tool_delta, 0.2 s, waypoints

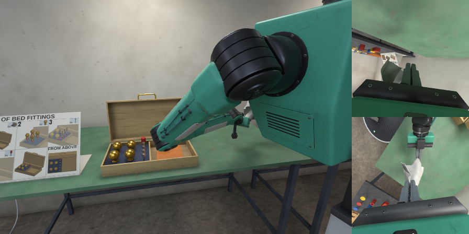R 441 118 956, 0 100 1, -87 0 50, 3. L 382 357 958, 55 48 68, -78 -1 63, 2. Base. Camera 494, -1 30 95, 100 2 0

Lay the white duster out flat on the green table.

R494492502500500484501 L500510483504505503498 B500500500
